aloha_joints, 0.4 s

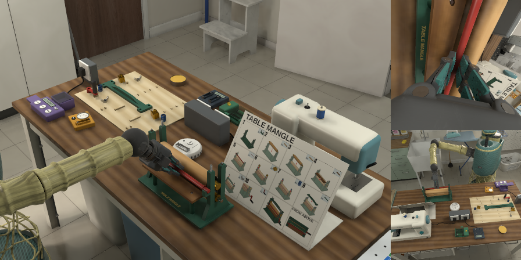R joints 127 58 56 102 -75 -45 94, 849 -299 149, 53 36 -77, 63 43 64, 13. Torso joints 447. Base. Camera 754 -1606 1204, 10 82 -57, 99 -13 -1
[2.210, 1.010, 0.983, 1.775, -1.306, -0.785, 1.643, 0.12, 0.447, 0.000, 0.000, 0.000]

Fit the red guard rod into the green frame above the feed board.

[2.209, 1.010, 0.983, 1.774, -1.304, -0.785, 1.640, 0.25, 0.447, 0.000, 0.000, 0.000]
